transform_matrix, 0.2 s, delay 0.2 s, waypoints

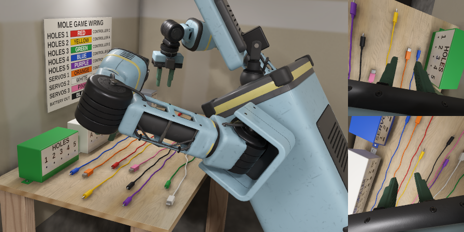R 546 -189 200, 18 -9 -98, -69 -72 -6, 34. L 470 261 137, 21 33 -92, 95 13 27, 34. Base. Camera -160 1042 506, 45 -84 -30, -87 -48 6
right matrix: 0.699 -0.694 0.175 0.546 -0.689 -0.718 -0.093 -0.189 0.190 -0.056 -0.980 0.200; gripper: 0.034
left matrix: -0.209 0.955 0.211 0.470 0.936 0.133 0.326 0.261 0.283 0.265 -0.922 0.137; gripper: 0.034
base: 0.000 0.000 0.000

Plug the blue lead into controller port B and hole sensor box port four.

right matrix: 0.449 -0.866 0.222 0.590 -0.858 -0.487 -0.164 -0.242 0.250 -0.117 -0.961 0.137
left matrix: -0.211 0.951 0.227 0.501 0.933 0.127 0.336 0.263 0.291 0.283 -0.914 0.109
base: -0.001 0.000 0.000
